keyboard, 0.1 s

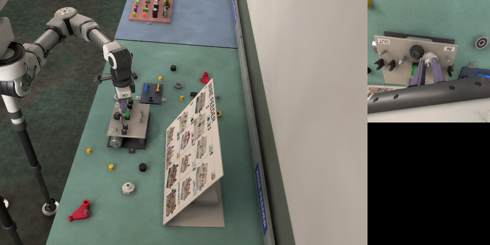R -169 930 1035, 0 100 0, -31 0 95, 16. Base. Camera 1016, 5 69 72, 100 -7 0

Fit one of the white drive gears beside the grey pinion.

> z15
